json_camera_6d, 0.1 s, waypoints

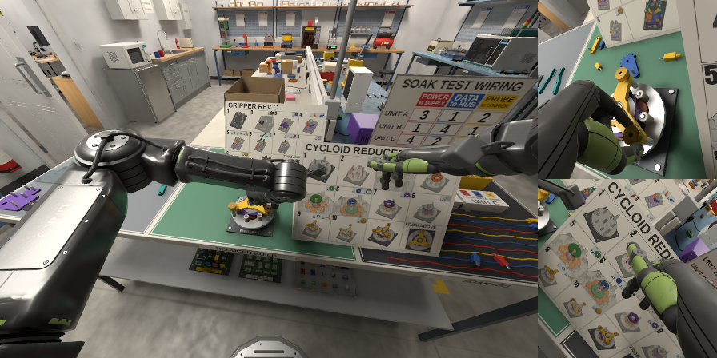R 268 32 371, 1 75 66, -21 -64 74, 0, tips 56 104 74, 20 76 125, 4 133 118, -10 74 120, -40 123 85. L -3 87 540, 1 75 67, 53 56 -64, 10, tips 16 -29 124, 15 -63 126, 6 -45 63, -10 -43 56, -22 -42 51. Base. Head 0 41. Camera 1396, 0 -75 -66
{"right": {"position": [0.268, 0.032, 0.371], "rotation": [-0.978, 0.144, -0.148, -0.207, -0.644, 0.736], "gripper": 0.000, "thumb": [0.056, 0.104, 0.074], "index": [0.020, 0.076, 0.125], "middle": [0.004, 0.133, 0.118], "ring": [-0.010, 0.074, 0.120], "little": [-0.040, 0.123, 0.085]}, "left": {"position": [-0.003, 0.087, 0.540], "rotation": [0.851, -0.354, 0.388, 0.525, 0.564, -0.637], "gripper": 0.010, "thumb": [0.016, -0.029, 0.124], "index": [0.015, -0.063, 0.126], "middle": [0.006, -0.045, 0.063], "ring": [-0.010, -0.043, 0.056], "little": [-0.022, -0.042, 0.051]}, "base": [0.000, 0.000, 0.000], "head": [0.001, 0.721]}

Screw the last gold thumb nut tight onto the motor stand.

{"right": {"position": [0.268, 0.031, 0.372], "rotation": [-0.980, 0.136, -0.145, -0.198, -0.645, 0.738], "gripper": 0.000, "thumb": [0.055, 0.104, 0.074], "index": [0.020, 0.076, 0.124], "middle": [0.003, 0.133, 0.118], "ring": [-0.010, 0.075, 0.121], "little": [-0.040, 0.122, 0.086]}, "left": {"position": [-0.003, 0.088, 0.541], "rotation": [0.977, -0.145, 0.154, 0.212, 0.648, -0.731], "gripper": 0.000, "thumb": [0.016, -0.042, 0.121], "index": [0.017, -0.050, 0.121], "middle": [0.006, -0.045, 0.063], "ring": [-0.010, -0.043, 0.056], "little": [-0.021, -0.041, 0.051]}, "base": [0.000, 0.000, 0.000], "head": [0.003, 0.720]}
